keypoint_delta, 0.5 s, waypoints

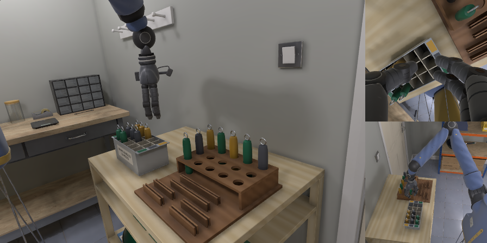R -127 195 831, -1 100 9, 1 9 -100, 29, tips 0 -27 177, 15 25 178, -15 25 178. Base. Camera 432, -3 28 96, 100 10 0

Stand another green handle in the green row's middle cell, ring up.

R609541421505500503503499494t500500500i500500500m500499500 B500500500
